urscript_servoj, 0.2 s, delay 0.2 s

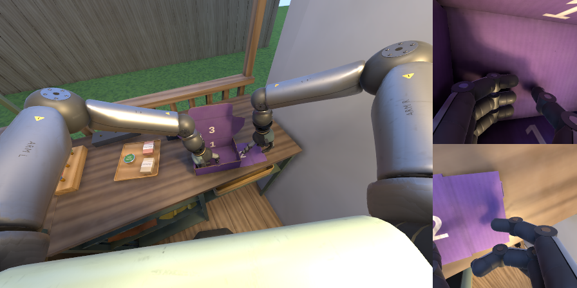R joints 105 33 -131 101 -70 0 -116, 516 -297 58, 1 -27 -96, 1 -96 27, 59, tips 0 -98 131, 23 -7 135, 0 -22 98, -23 -7 135. L joints 91 15 -118 99 -50 -7 -93, 488 -13 9, 9 -22 -97, 8 -97 22, 22, tips 0 46 147, 23 7 135, 0 7 134, -23 7 136. Torso joints 758. Base. Head -7 53. Camera 126 -9 654, 60 -8 -80, -12 -99 0
servoj([1.8326, 0.5690, -2.2839, 1.7545, -1.2213, -0.0087, -2.0205]) # right
rq_move(136) # right
set_thumb([0.000, -0.098, 0.131]) # right
set_index([0.023, -0.007, 0.135]) # right
set_middle([0.000, -0.022, 0.098]) # right
set_ring([-0.023, -0.007, 0.135]) # right
servoj([1.5873, 0.2647, -2.0539, 1.7283, -0.8657, -0.1174, -1.6305]) # left
rq_move(211) # left
set_thumb([0.000, 0.046, 0.147]) # left
set_index([0.023, 0.007, 0.135]) # left
set_middle([0.000, 0.007, 0.134]) # left
set_ring([-0.023, 0.007, 0.136]) # left
set_torso([0.758])
set_base([0.000, 0.000, 0.0000])
set_head([-0.1252, 0.9250])

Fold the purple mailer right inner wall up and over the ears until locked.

servoj([1.7976, 0.8246, -2.2133, 1.7324, -1.1268, 0.0241, -2.3024]) # right
set_thumb([0.000, -0.099, 0.130]) # right
servoj([1.5716, 0.2265, -2.0722, 1.6887, -0.8891, -0.1211, -1.6199]) # left
rq_move(243) # left
set_thumb([0.000, 0.039, 0.147]) # left
set_middle([0.000, 0.008, 0.134]) # left
set_ring([-0.023, 0.004, 0.138]) # left
set_torso([0.760])
set_base([0.000, 0.000, 0.0002])
set_head([-0.1273, 0.9273])
